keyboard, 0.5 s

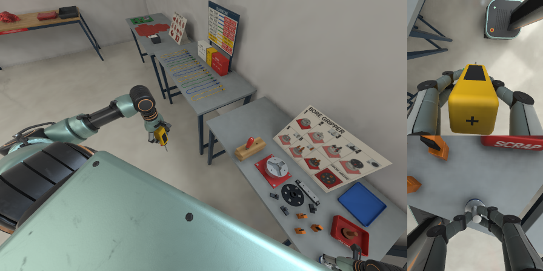R 539 776 -132, 6 100 -4, 85 -8 -51, 8, tips 0 -13 146, 12 11 147, -12 12 146. L -208 550 361, 0 100 0, -43 0 -90, 36, tips 0 26 145, 12 -27 147, -12 -27 146. Base. Camera 830, 0 83 56, 100 0 0

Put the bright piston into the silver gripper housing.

R> a9 r27 w33 x8 thumb 0 4 -2 index 0 -4 -2 middle 0 -4 -2 L> x15
